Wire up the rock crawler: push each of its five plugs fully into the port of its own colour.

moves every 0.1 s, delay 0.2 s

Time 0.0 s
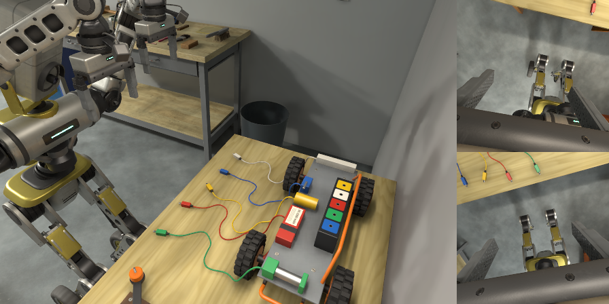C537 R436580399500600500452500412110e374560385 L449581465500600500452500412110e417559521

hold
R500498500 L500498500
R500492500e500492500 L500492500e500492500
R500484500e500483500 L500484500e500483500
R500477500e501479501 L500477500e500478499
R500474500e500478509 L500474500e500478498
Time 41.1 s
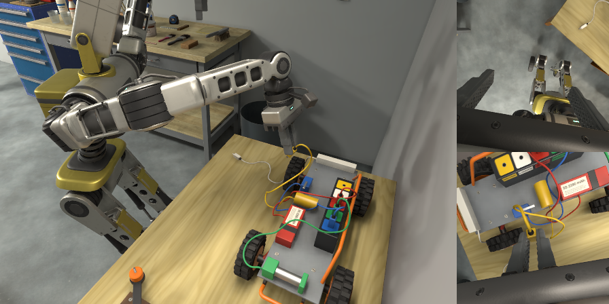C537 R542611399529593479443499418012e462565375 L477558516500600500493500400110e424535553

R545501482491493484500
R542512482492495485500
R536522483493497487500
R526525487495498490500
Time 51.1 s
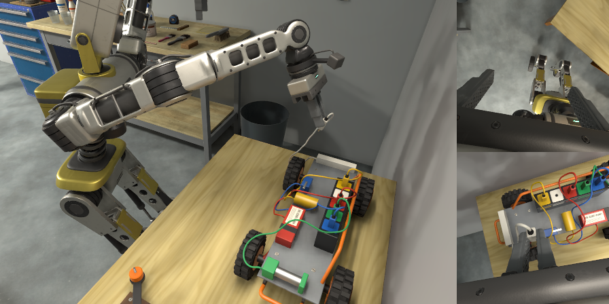C537 R558595403542587474449500414012e468565397 L477558516500600500493500400110e424535553

R512527457495497490500
R512530466495498491500
R512534474496499492500
R511531484497500494500
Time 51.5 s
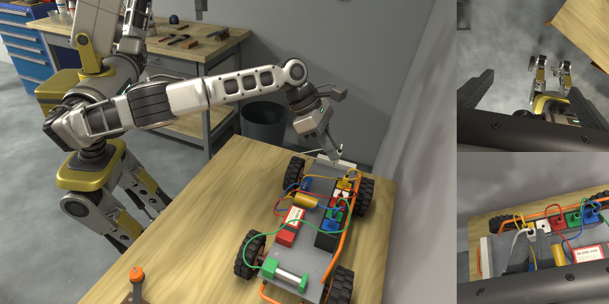C537 R563606384556577470453500412012e465567378 L477558516500600500493500400110e424535553

R509527492498500496500
R505516497
R501507499499500499500
R500501500
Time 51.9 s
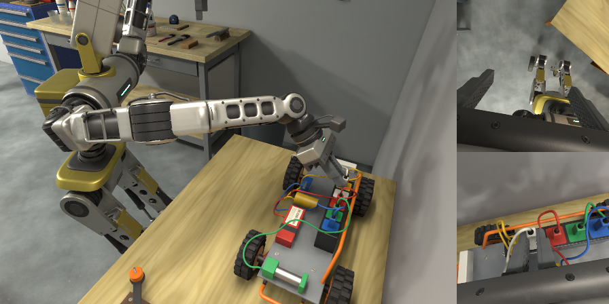C537 R567619378562571468454500411012e465573373 L477558516500600500493500400110e424535553

hold
hold
R500503501
R500505501
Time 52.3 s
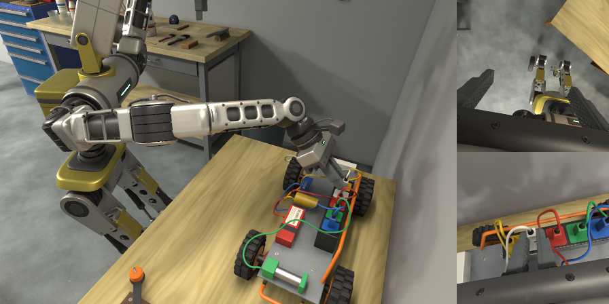C537 R568619378563571467454500411012e465574373 L477558516500600500493500400110e424535553

R500506501
R500507500
R500508500
R500509500501501501500
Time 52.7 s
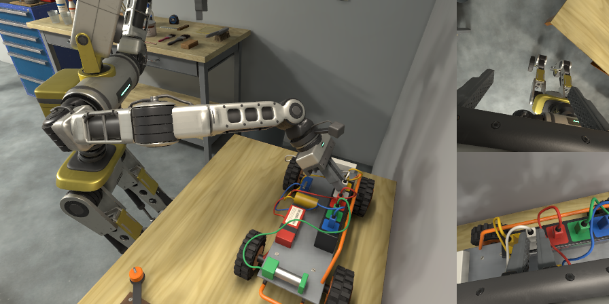C537 R568621379563571467454500411012e466574373 L477558516500600500493500400110e424535553

R500513500
R500518500501500502500
R500521501501499503500
R500524501502500504500
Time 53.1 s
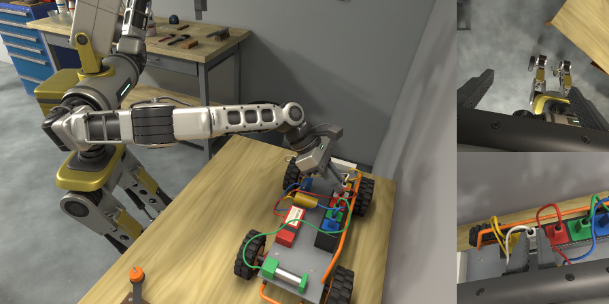C537 R568623378563570466453500412012e466575373 L477557516500600500493500400110e424535553

R500525501
hold
hold
R500511501501499503500
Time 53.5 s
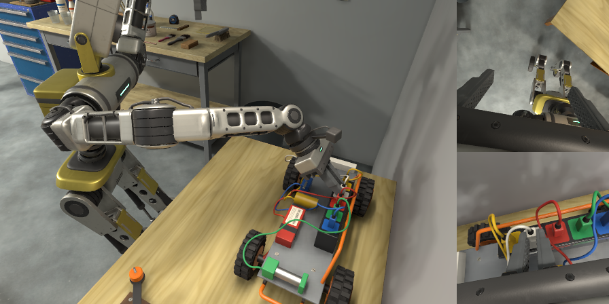C537 R568624378563570466453500412012e466576373 L476557516500600500493500400110e424535553

R500503500501499502514
R500501500
hold
R500499500500500500500
R499499501
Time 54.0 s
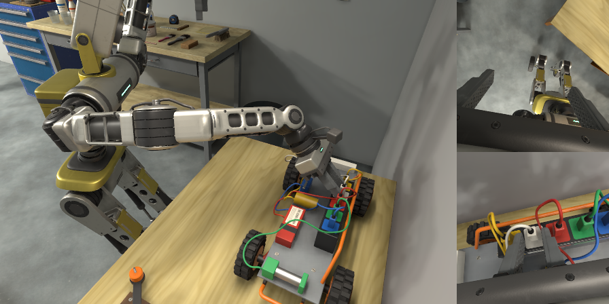C537 R568625379563571467453500412026e466576372 L477558516500600500494500400110e424535553

R493492505500500501500
R485483508501500503540
R477474512503500504540
R472468515504500506540
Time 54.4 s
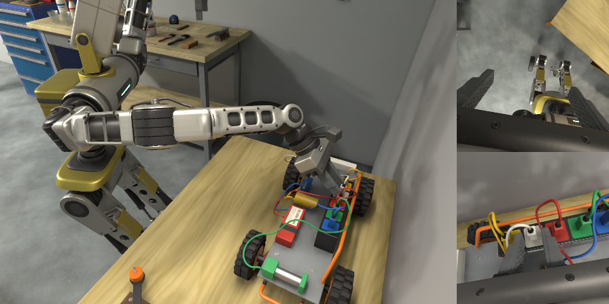C537 R566623379562571467453500412026e465575372 L477558516500600500493500400110e424535553

R469465517504500508540
R470466517505500509540
R476473513505500508513
R483481509503500507500e494487504
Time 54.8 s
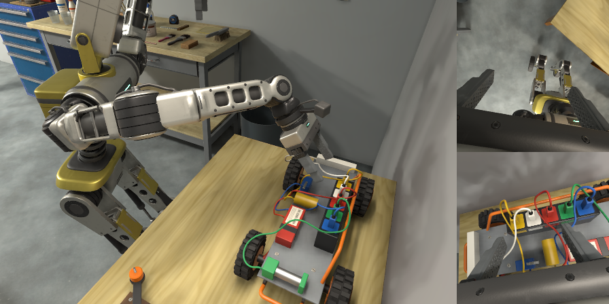C537 R555610385556577471453500411097e460566369 L477558516500600500493500400110e424535553

R491490505
hold
R499501500501500501500
hold
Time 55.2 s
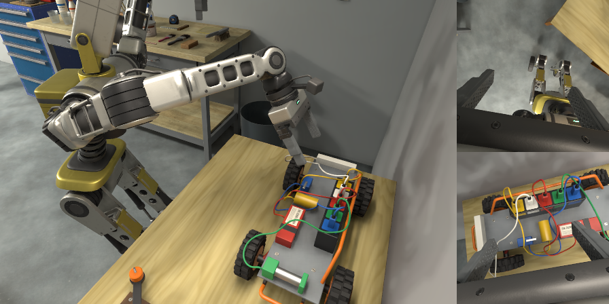C537 R547601389549583474454500411110e457561370 L477558516500600500493500400110e424535553

R500500500500500500500
hold
hold
hold
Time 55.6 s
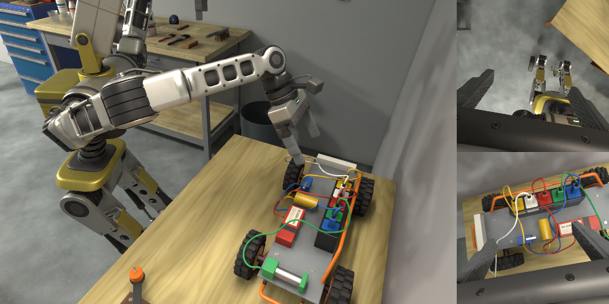C537 R547601389548584475454500411110e457561370 L477558516500600500493500400110e424535553

hold
hold
hold
hold
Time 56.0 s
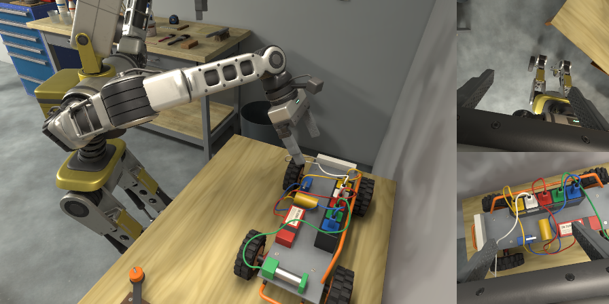C537 R547601390548584475454500411110e457561370 L477558516500600500493500400110e424535553

hold
hold
hold
hold
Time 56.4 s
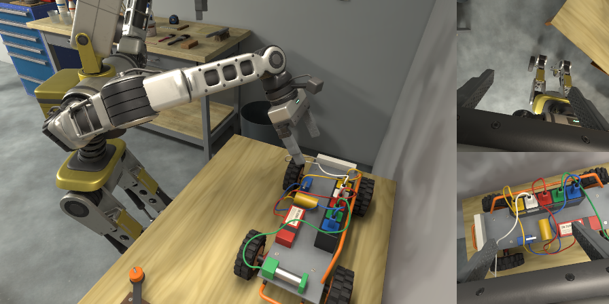C537 R547601390548584475454500411110e457561370 L477558516500600500493500400110e424535553

done
